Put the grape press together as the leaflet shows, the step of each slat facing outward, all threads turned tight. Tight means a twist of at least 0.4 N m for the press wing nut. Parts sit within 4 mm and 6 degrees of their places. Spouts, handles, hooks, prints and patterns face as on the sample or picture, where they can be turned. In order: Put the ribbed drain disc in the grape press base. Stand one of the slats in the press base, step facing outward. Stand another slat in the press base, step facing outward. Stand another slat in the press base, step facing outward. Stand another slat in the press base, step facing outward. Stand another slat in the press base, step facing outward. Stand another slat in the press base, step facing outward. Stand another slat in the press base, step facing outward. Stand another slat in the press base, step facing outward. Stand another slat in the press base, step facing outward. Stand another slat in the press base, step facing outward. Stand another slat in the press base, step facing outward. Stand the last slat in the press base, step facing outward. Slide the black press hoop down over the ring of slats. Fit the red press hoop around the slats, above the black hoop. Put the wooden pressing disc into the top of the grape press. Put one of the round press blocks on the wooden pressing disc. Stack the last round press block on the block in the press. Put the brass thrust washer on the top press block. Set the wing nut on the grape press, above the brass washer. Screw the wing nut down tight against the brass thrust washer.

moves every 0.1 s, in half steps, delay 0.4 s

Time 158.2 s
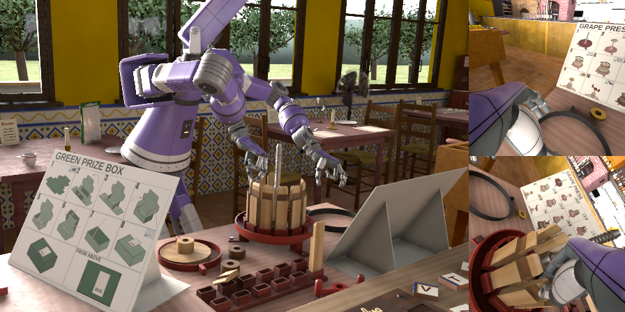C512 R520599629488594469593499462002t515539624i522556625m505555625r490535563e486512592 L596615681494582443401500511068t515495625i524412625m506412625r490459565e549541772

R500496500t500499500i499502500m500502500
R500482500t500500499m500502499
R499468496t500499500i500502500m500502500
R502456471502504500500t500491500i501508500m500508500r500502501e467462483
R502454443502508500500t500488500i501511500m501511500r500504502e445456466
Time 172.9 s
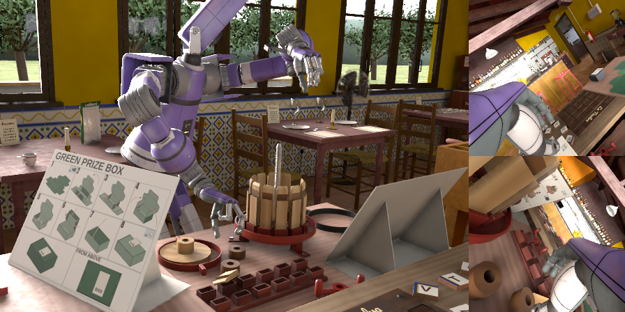C512 R499624570511585449588468465053t515513625i524581626m506581625r490540566e435533571 L555516597514592463474540588030t515476625i524431626m506431625r490460566e562503706

R504502473498494498500
hold
hold
hold
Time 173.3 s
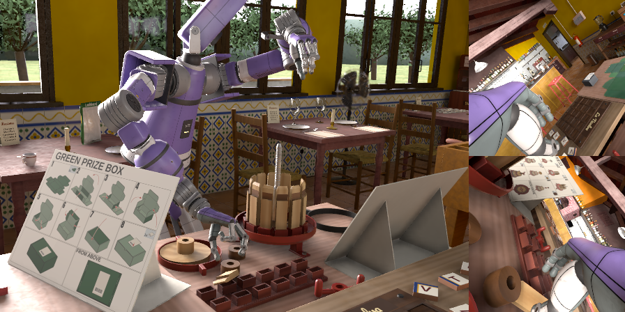C512 R500631550518583447594470485053t515513625i524581626m506581625r490540566e424538572 L551508590517592464484538591030t515476625i524431626m506431625r490460566e558498698

hold
R502500500
R504500499
hold
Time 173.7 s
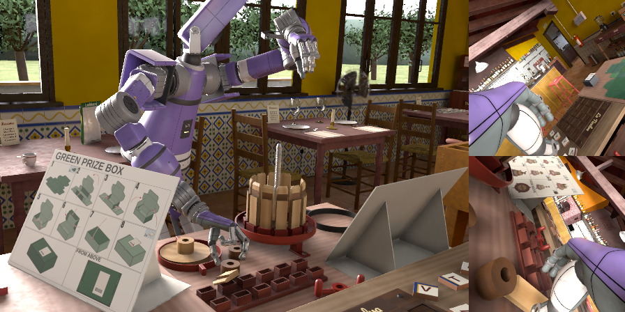C512 R501631546520582447594469488053t515513625i524581626m506581625r490540566e423539572 L551508590517592464484539591030t515476625i524431626m506431625r490460566e558498699

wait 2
R500510500t500507500i500494500m500495500
R500522500t500512500i500489500m500489500
R500532500500500498500t500512500i500488500m500488500e503530508
R500536500t500505499i500497499m500498499
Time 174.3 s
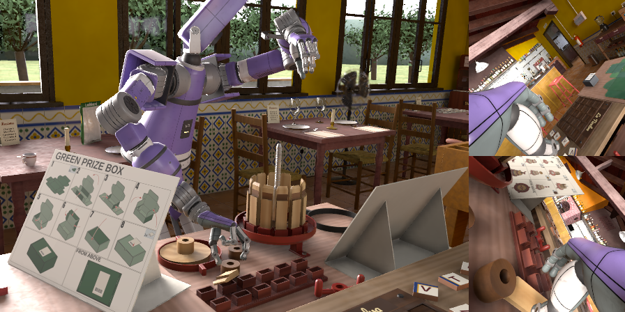C512 R501631546520582447594469488053t515513625i524581626m506581625r490540566e423539572 L551508590517592464483539591030t515476625i524431626m506431625r490460566e558498699

R498534500t501518495i499491497m500492497r500500498
R500526500t500502500i500498500m500497500r499500500
R500518500t502506499i500495500m500496500r500500499
R502516500502498500500t503500501i500496500m500501501
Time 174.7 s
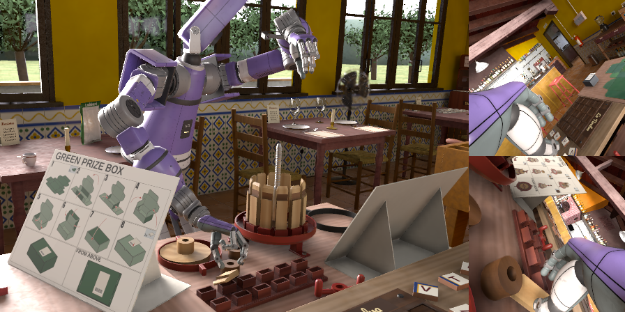C512 R501635546521582447594468488033t515523625i524570626m506571625r490540566e424543573 L551508590517592464483539591030t515476625i524431626m506431625r490460566e558498699

Rt503500500r500501498
R500516498
hold
hold
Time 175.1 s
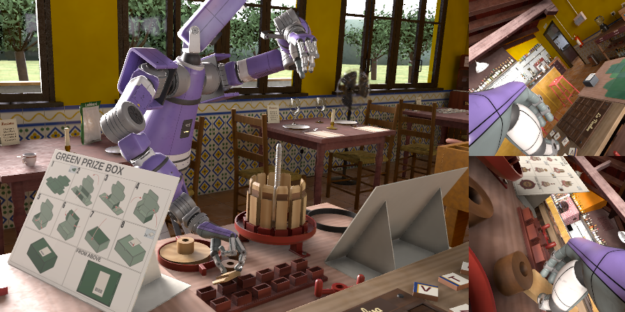C512 R501639547521581446594467488023t513529623i523569625m506567624r490540565e425546574 L551508591517592463484539591030t515476625i524431626m506431625r490460566e558498699

hold
Rr500494499
hold
Rr501495500
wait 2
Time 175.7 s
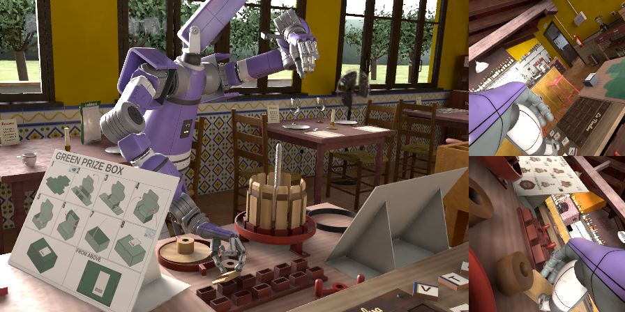C512 R501639547522582446594467488024t512529622i523569625m506567624r490541563e425546574 L551508591517592464483539591030t515476625i524431626m506431625r490460566e558498699

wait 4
R500500498
R502482498
R506452501494500503500
R509426507486500504500
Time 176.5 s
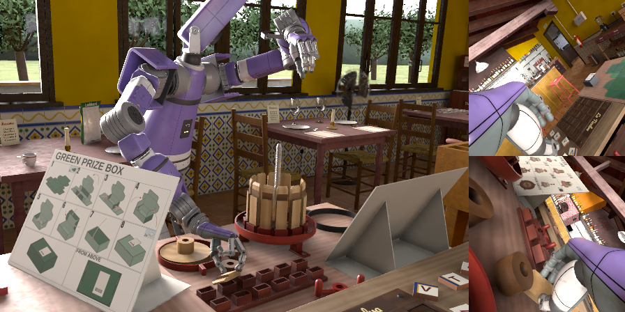C512 R501639547522582446594467488024t512529622i523569625m506567624r491534563e425546574 L551508591517592464483539591030t515476625i524431626m506431625r490460566e558498699

R519420518475500506500
R525428521467500509500
R529430520463500511500
R529432520463498511500
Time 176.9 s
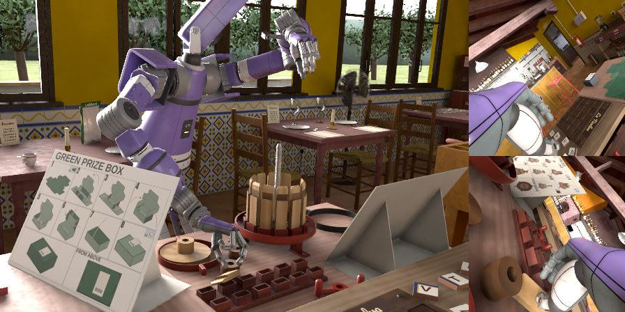C512 R502632547521580444594468489022t515529623i523565625m506568625r491534563e423543573 L551508590517592464483539591030t515476625i524431626m506431625r490460566e558498699

R529432522463498511500
R527432522463500511500
R527434520461500510500
R529432520461500510500e540490496
